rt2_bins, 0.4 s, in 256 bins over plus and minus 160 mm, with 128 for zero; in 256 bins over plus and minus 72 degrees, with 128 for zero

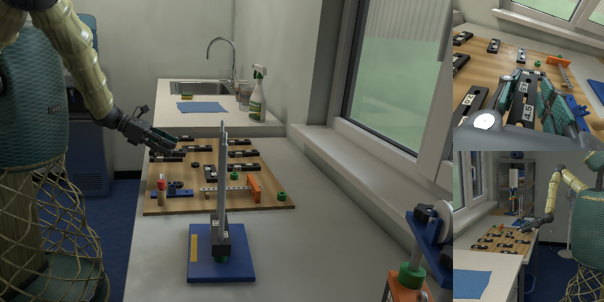R 623 13 108, 86 25 -45, 27 -96 0, 40. Base. Camera 1065 -971 494, -23 91 -35, 97 26 4

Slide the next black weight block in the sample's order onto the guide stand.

0 156 84 159 128 128 103 192 128 128 128
